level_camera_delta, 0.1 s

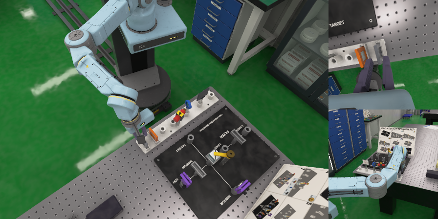R -70 778 326, 21 94 -27, -79 0 -62, 22. Camera 860, 3 87 50, 100 -3 0

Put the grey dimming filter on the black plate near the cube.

R503505501
